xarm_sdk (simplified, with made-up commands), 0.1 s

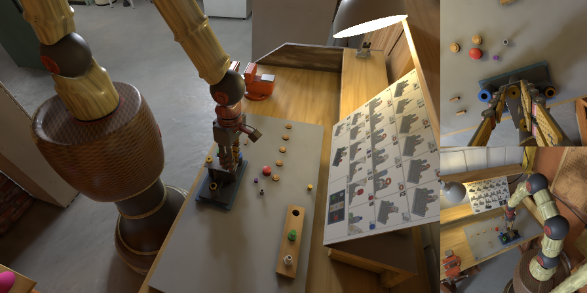R 396 -327 920, 0 0 -100, -82 -57 0, 29. Base. Camera 244 -775 1522, 17 65 -74, 94 -34 -8
arm.set_servo_cartesian([395.6, -327.4, 919.8, 179.9, 0.2, -55.1])
arm.set_gripper_position(185)
base.move(0.0, 0.0, 0.0)

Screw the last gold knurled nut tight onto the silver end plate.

arm.set_servo_cartesian([395.6, -327.4, 919.9, 179.9, 0.3, -55.7])
arm.set_gripper_position(82)
base.move(0.0, -0.1, 0.0)
